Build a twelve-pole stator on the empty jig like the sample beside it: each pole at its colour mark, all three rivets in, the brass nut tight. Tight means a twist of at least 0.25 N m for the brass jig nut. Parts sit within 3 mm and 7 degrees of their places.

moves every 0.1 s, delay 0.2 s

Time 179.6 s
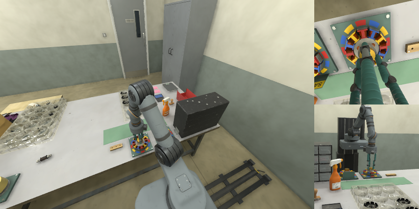C539 R463683366500600501438501421041e481558343

R500500500500500500500
hold
R500500500500497500500
R500500500500479500500
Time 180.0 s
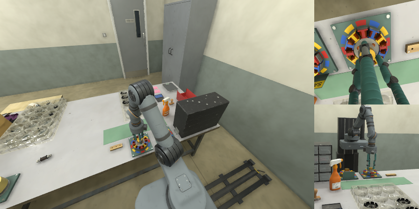C539 R463683366500600501439501421049e481558343

R500500500500460500500
R500500500500448500500
R500500500500445500500
R500500500500444500500
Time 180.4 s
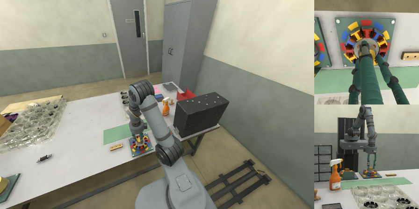C539 R463683366500600501464501407049e481558343

R501500500500443499500
R500500500499444499500
R500500500499444500500
R500500500499444500500
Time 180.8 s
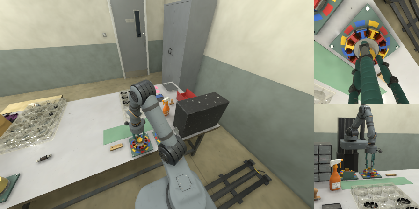C539 R463683366500600502545501411049e483559343

R500500500500444500500
R500500500500444500500e507503500
R500500500500443500500
R501500500499444500500
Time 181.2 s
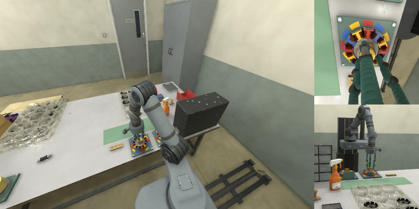C539 R463683366500600501599500483049e485560343

R500500500499444499500
R499500500500443499500
R500500500500443500500
R501500500499444500500
